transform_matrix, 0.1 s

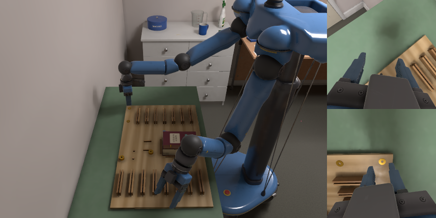R 708 -80 68, 0 0 -100, 17 -99 0, 34. L 506 601 133, 40 37 -84, 67 -74 0, 70. Base. Camera 525 1143 973, -1 -79 -62, -100 2 0
right matrix: 0.985 0.171 0.001 0.708 0.171 -0.985 -0.002 -0.080 0.001 0.002 -1.000 0.068; gripper: 0.034
left matrix: 0.622 0.671 0.403 0.506 0.562 -0.741 0.368 0.601 0.545 -0.003 -0.838 0.133; gripper: 0.070
base: 0.000 0.000 0.000

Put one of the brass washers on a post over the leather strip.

right matrix: 0.985 0.171 0.002 0.708 0.171 -0.985 -0.001 -0.080 0.002 0.002 -1.000 0.061
left matrix: 0.622 0.671 0.403 0.506 0.561 -0.741 0.368 0.600 0.545 -0.003 -0.838 0.126
